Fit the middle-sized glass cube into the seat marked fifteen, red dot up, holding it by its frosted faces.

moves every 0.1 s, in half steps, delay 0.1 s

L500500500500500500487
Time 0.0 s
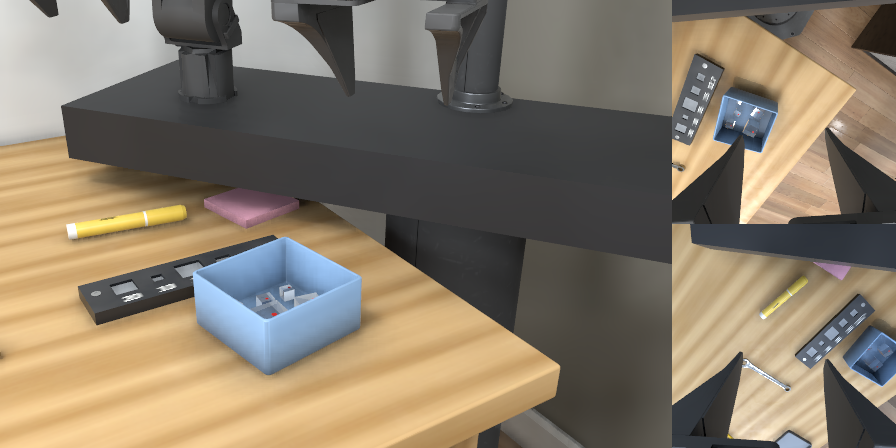C525 R444530423500600500593499463075 L512539391500600499592500462075

R490500504 L496504498499506501500
R477500510 L487510498496518501487
R458500516 L479518495493534504500
R439500522501498501500 L469524493488550505487
R429500526 L462530488487562509500
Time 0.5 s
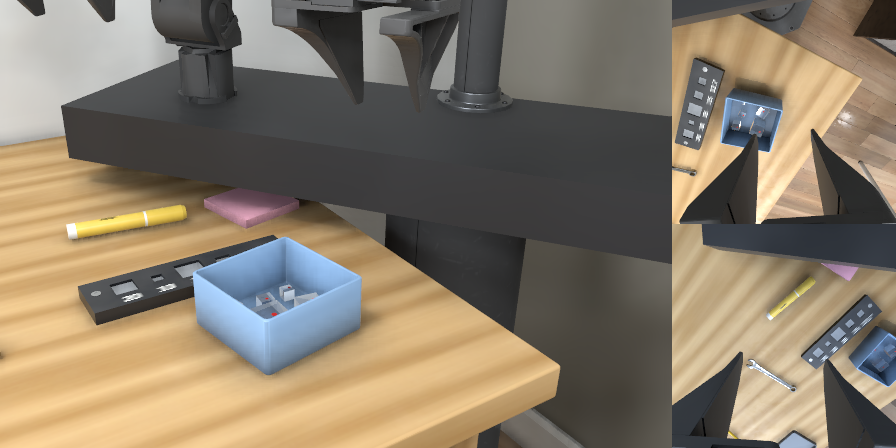C525 R437530426500600500593500463075 L509541391497600496583500445036

R433502528 L460536488485568511487
R446502524 L457536488487570512500
R462500518 L457536488488570514500
R474500510 L454536488491572516500
R484500503 L452536489492572518500
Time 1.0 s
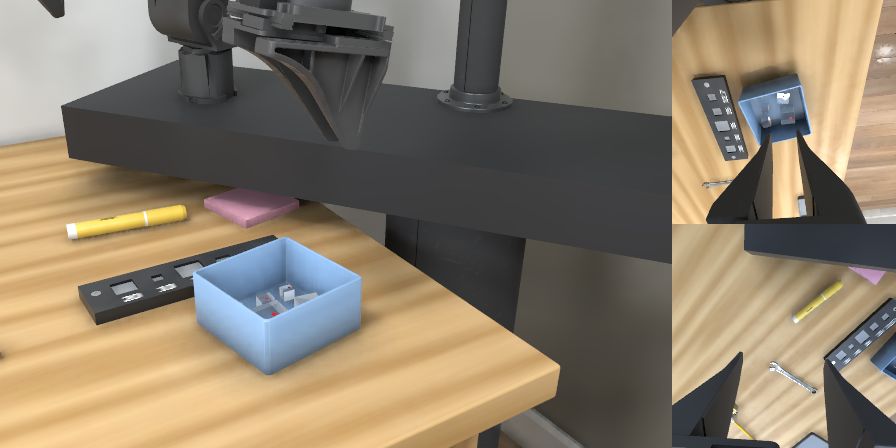C525 R426531430500600500593500463075 L500548389484598491547500412023

R491500502 L452534489493570519500
L455534486495570518500
L457532488498570518500
L454532490499570520500
L451532490500570521500
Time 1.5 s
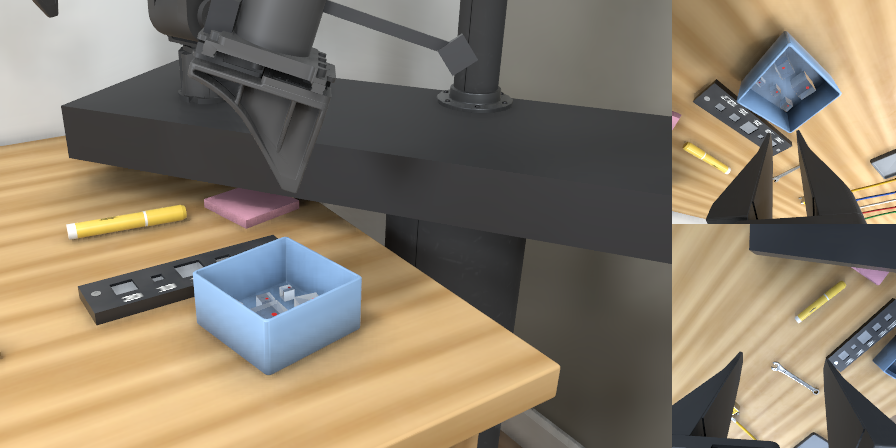C525 R425531431500600500593500463075 L489556385466594503487498401023

L452532492503568521500
L455534495505566520500
L460534498505558517500
L470536497505544512500
L483536499504528507500
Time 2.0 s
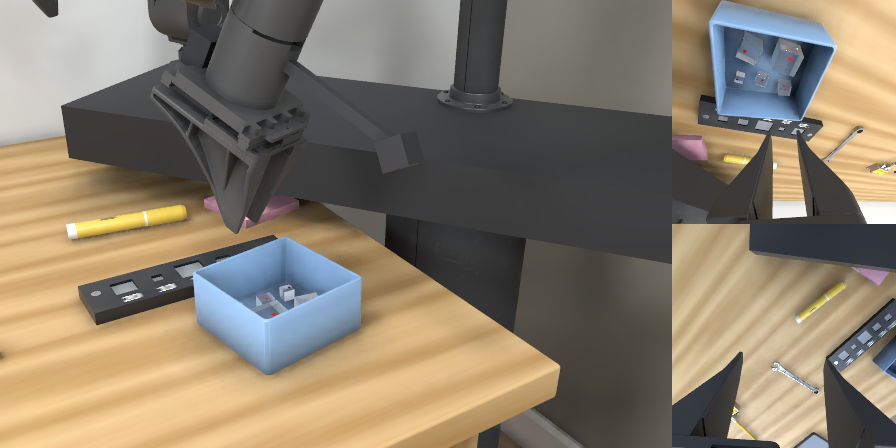C525 R425531431500600500593500463075 L480564384460588524443496418023

L492530500
L497522500501506501500
hold
L500508500
hold
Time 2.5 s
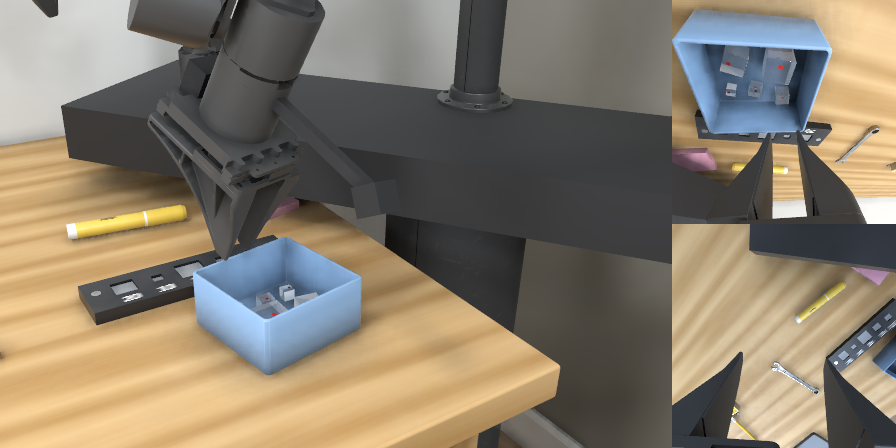C525 R425531431500600500593500462075 L479568384460587527438496422023

hold
L499504501500502503500
L497516500498504504500
L494526500498508507500
L493536498498508507500
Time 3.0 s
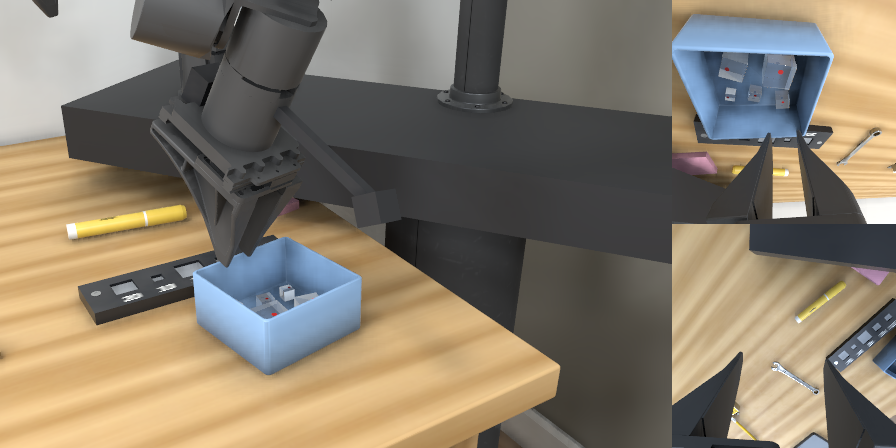C525 R425531431500600500593500462075 L479570384459587527437495422023

L496544498500506506500
L499548499
L501544499
L500534500
L499524499
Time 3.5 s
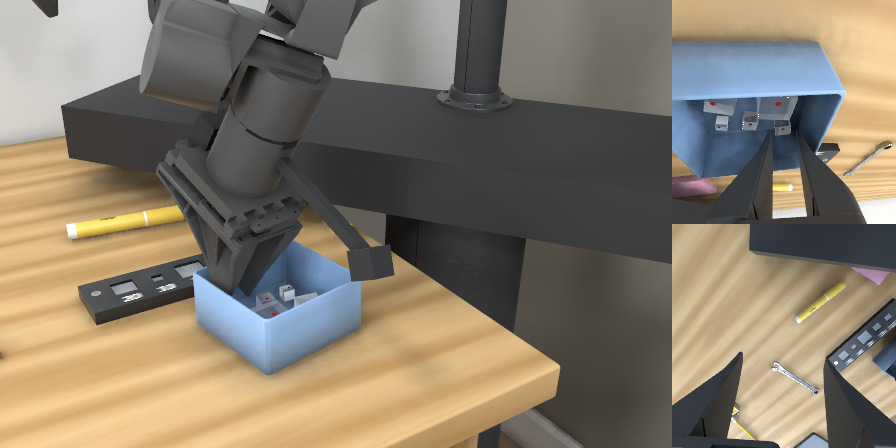C525 R425531431500600500593500462075 L478579384458586528435493424023

L499516499
L500512500
hold
hold
L499502501
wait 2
L497502503
L494500505499500501495
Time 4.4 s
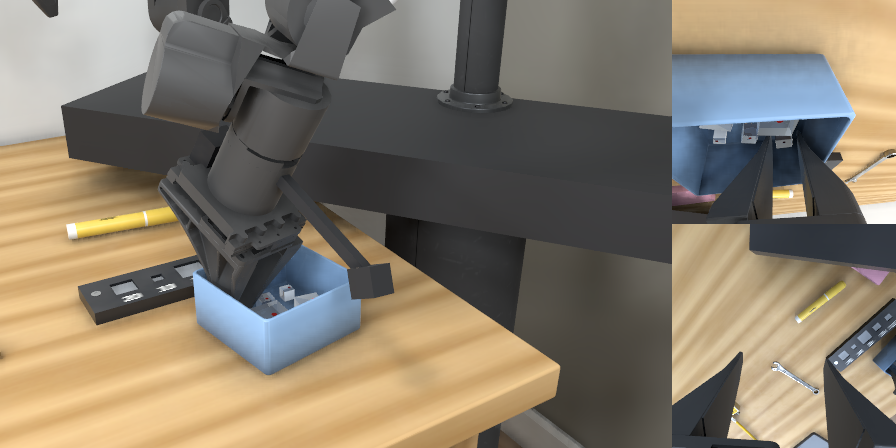C525 R425531431500600500593500462075 L478582384458586528435493424023

hold
L496500501499500501495
hold
L499500499501500501496
hold
L499496501500500500496
L499478501500500500505
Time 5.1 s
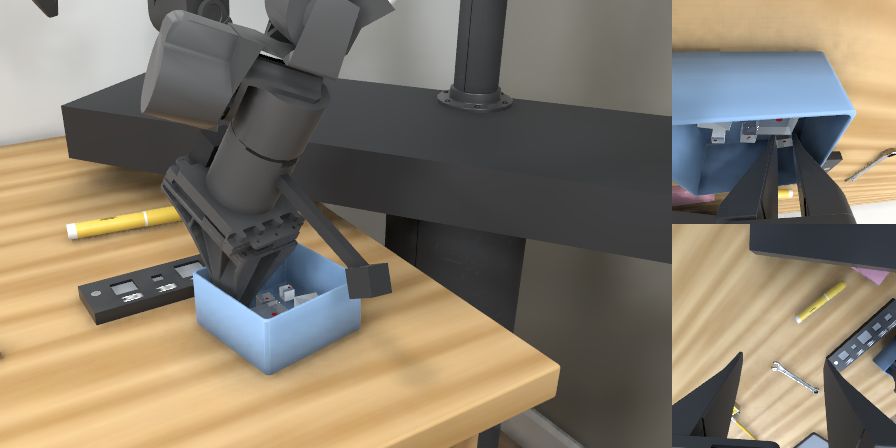C525 R425531431500600500593500462075 L478582384457586528435492424014

L499454501
L497426503499500501500
L497412505499504501500
L490424525493516498500
L485448549486530494500
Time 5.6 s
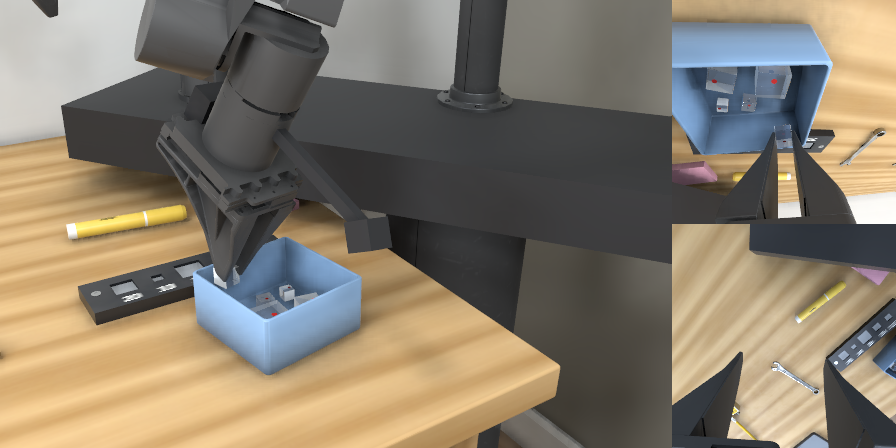C525 R425531431500600500593500462075 L477569385458586528434492426014

L476482570481542493500
L475516577481544493500
L485546570485534495500
L498562558489522497500
L505560539
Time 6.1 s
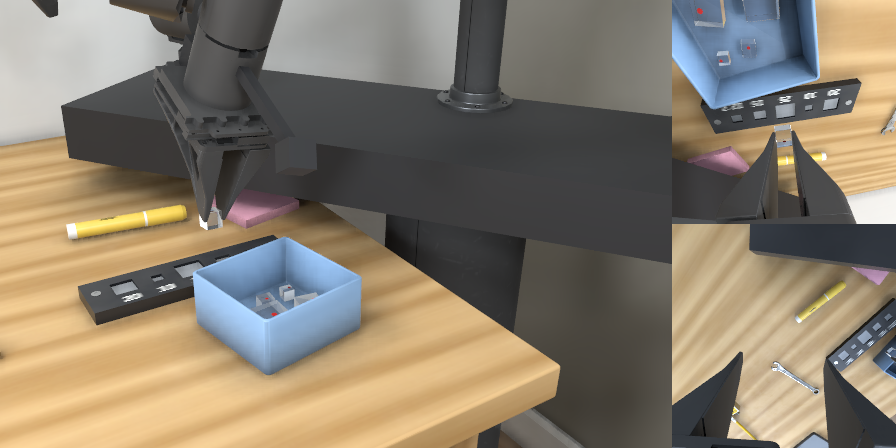C525 R425531431500600500593500462075 L473570401469591527415487449014

L504548523
L502530511500500500500
L501520507
hold
L501506499499498499500
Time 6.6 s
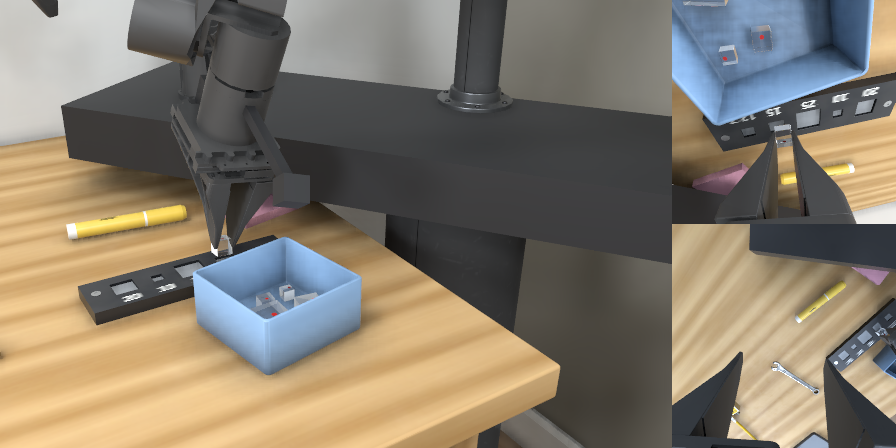C525 R425531431500600500593500462075 L473578405471592527414487451014

hold
hold
L499502501500500503500
L498502504500500506500
L500504506498500507500
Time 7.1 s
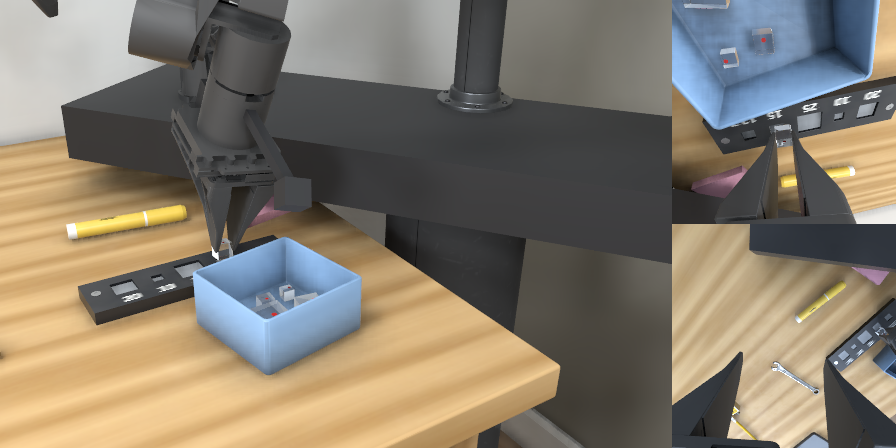C525 R425531431500600500593500462075 L474578405470592527414486451014

L500504506498498507500
L504508510
L508510515
L510510518501500499500
L513510521
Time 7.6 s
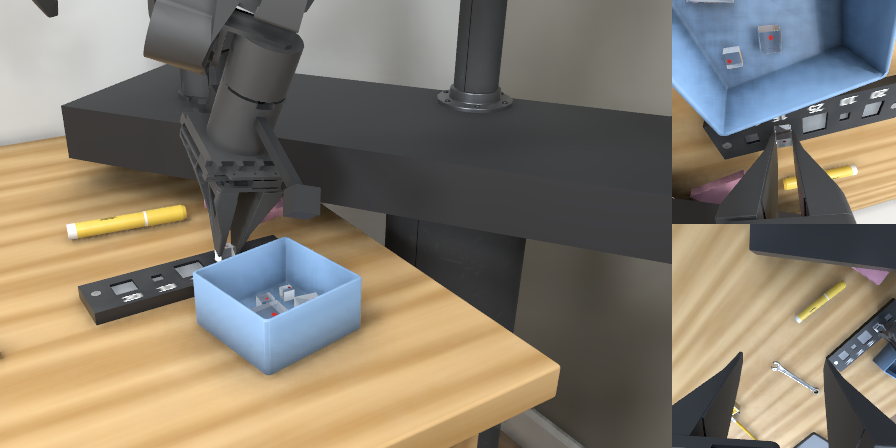C525 R425531431500600500593500462075 L474580407466591525415481451014

L516510524506500495500
L517510525512500492500
L516508521520502490500
L513506518529504490500
L512506513533504489500
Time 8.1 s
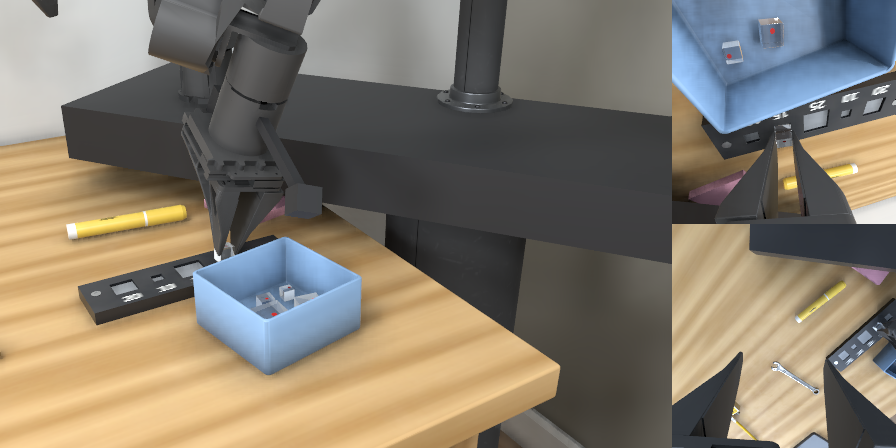C525 R425531431500600500593500462075 L474580408466590526415482451014

L512506508533504489500
L508508503525504491500
L507508499516502494500
L507508499
hold
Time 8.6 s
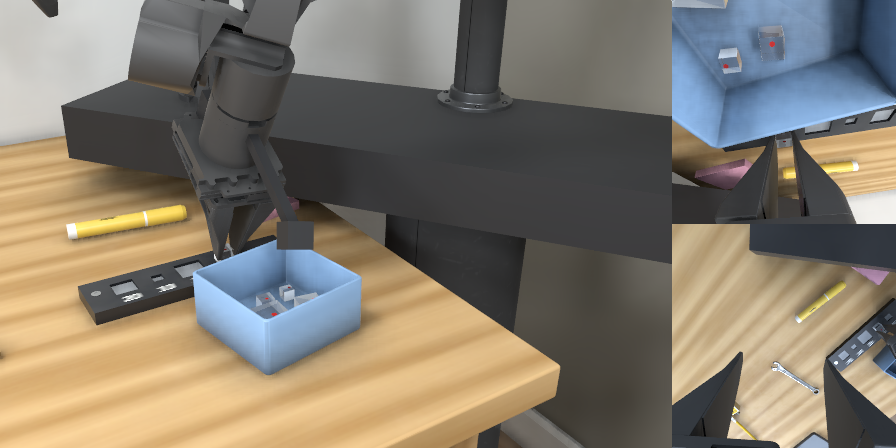C525 R425531431500600500593500462075 L474580407469585543414494450014

L506508500
hold
hold
L507508502500502497512
hold
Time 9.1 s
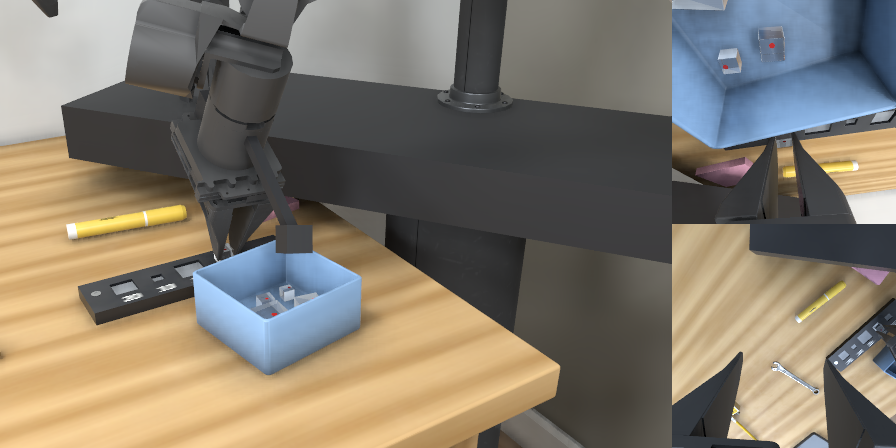C525 R425531431500600500593500462075 L474580407470585543414495450014

hold
hold
L504502502
L503482500
L500458500500500500500
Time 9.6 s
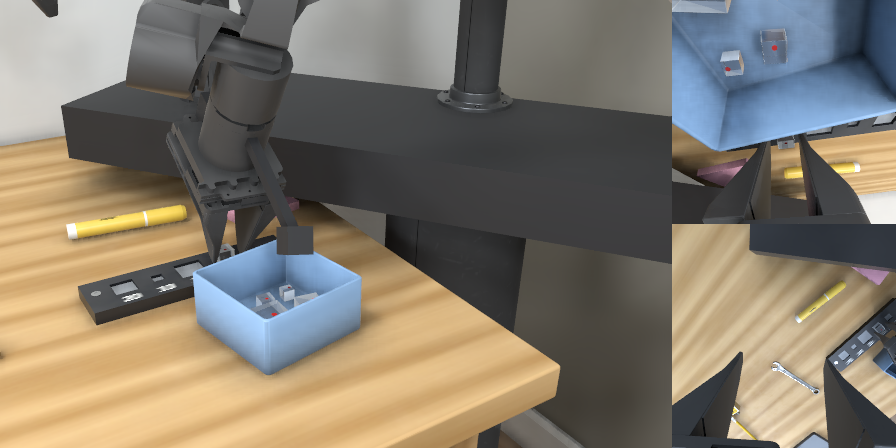C525 R425531431500600500593500462075 L474580407470585543414495450026

L499430501
L499412501501500501540
L500412503500500500540
L501424504500500500540
L501442501500500500521
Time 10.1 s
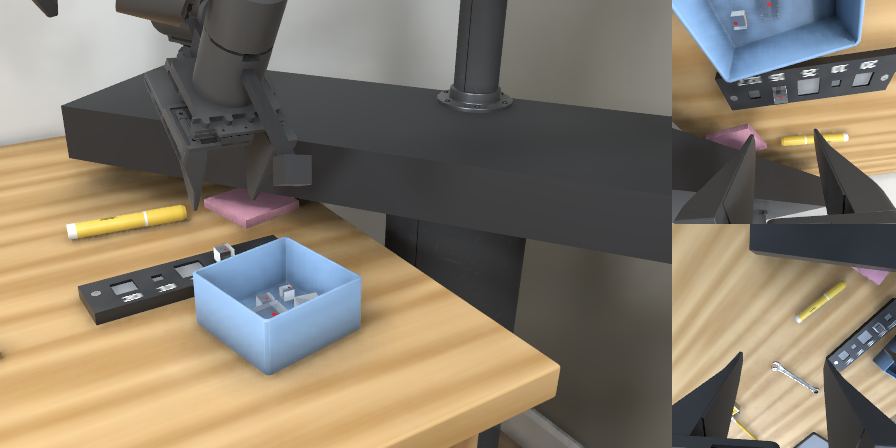C525 R425531431500600500593500462075 L474563407470585543413495450073

L503460500
L501476501
hold
hold
hold
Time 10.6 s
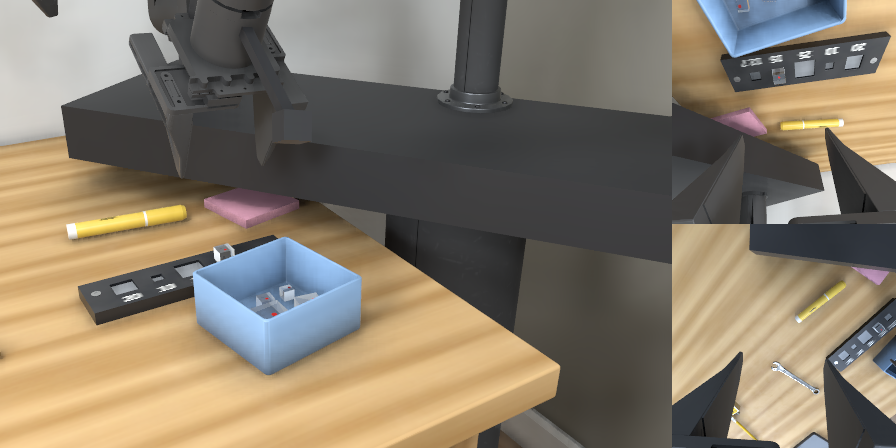C525 R425531431500600500593500462075 L474558407471585543413495450075

hold
hold
hold
hold
hold
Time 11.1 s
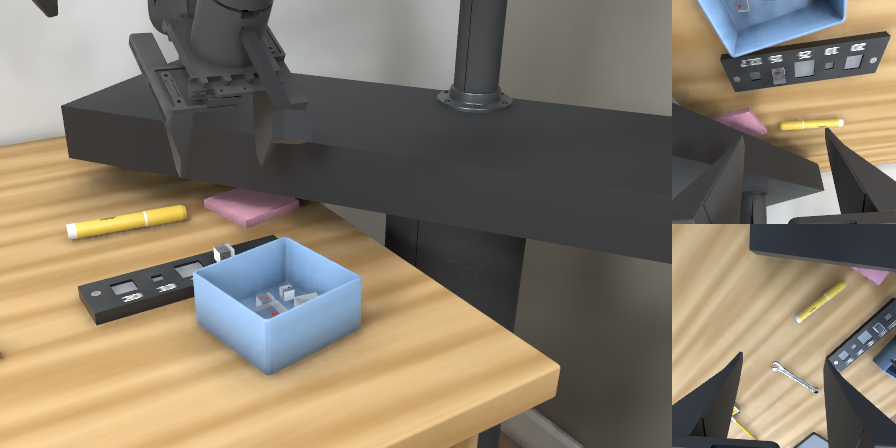C525 R425531431500600500593500462075 L474558407470585543413495450075

hold
hold
hold
hold
hold
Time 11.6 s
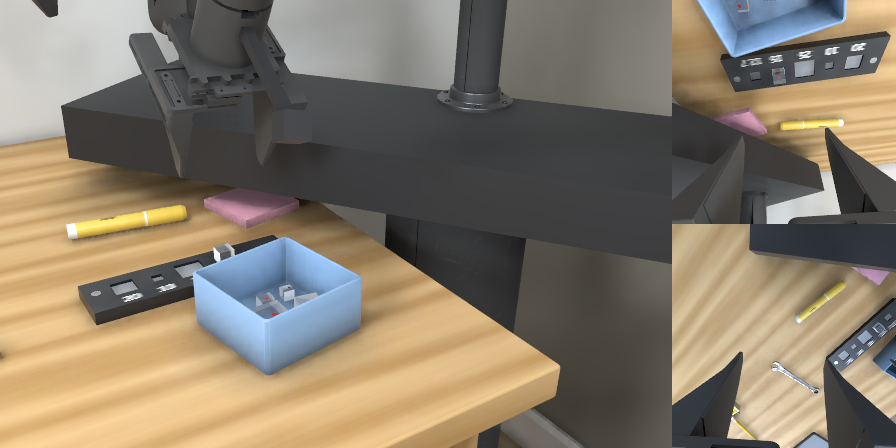C525 R425531431500600500593500462075 L474558407470585543413495450075

done
